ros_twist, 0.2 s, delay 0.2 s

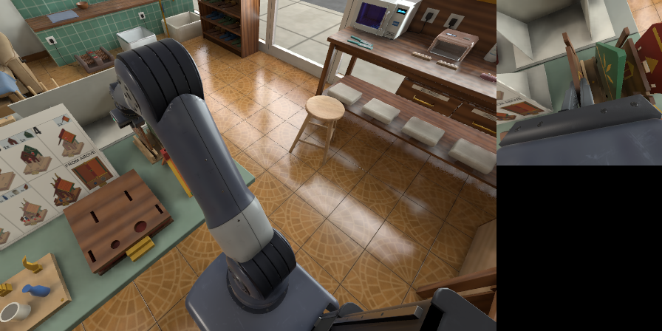R 705 -27 159, 57 -1 -82, -2 -100 0, 8. Base. Camera -5 101 684, 43 -43 -79, -70 -71 0

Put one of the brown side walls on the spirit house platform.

twist: {linear: {x: -0.066, y: 0.043, z: 0.041}, angular: {x: 0.00, y: 0.00, z: 0.00}}
gripper: {position: 0.000}
cmd_vel: {linear: {x: 0.000, y: 0.000}, angular: {z: 0.00}}
